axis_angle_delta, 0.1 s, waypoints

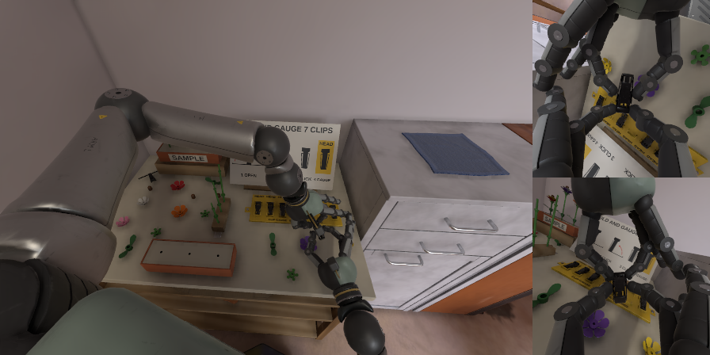R 477 13 893, 83 56 1, 50 -73 46, 19, tips 0 -21 144, 23 89 139, 0 16 145, -23 91 139. L 499 37 905, 29 -36 -89, -55 69 -46, 15, tips 0 19 143, 23 -86 142, 0 -14 145, -23 -85 142. Base. Head 23 44. Camera 130 32 1417, 66 28 -70, 39 -92 0

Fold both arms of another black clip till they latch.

right position: -0.5 -0.4 -0.1; gripper: 2.1; thumb: 0.0 -0.2 0.0; index: 0.0 0.0 0.0; middle: 0.0 0.2 0.0; ring: 0.0 0.2 -0.1
left position: 0.3 0.3 0.0; rotation: 0.72 -0.58 -0.38 0.9; gripper: 0.2; thumb: 0.0 -2.2 -1.0; index: 0.0 -0.3 -0.2; middle: 0.0 3.0 -1.7; ring: 0.0 0.0 0.0
base: 0.0 0.0 0.0
head: -0.2 0.0
